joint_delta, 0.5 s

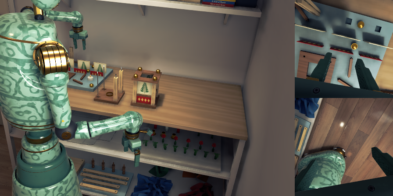R joints 6 -1 11 100 136 123 126, 370 -297 722, 0 0 -100, 0 -100 0, 110. L joints 89 92 -90 93 111 -93 79, 387 600 982, 10 11 -99, 76 -65 0, 50. Torso joints 347. Base. Camera -112 -1284 1625, 43 77 -47, 89 -46 6

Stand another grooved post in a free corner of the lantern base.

R500500500501500500500500 L500501500500500501499500 B470526500
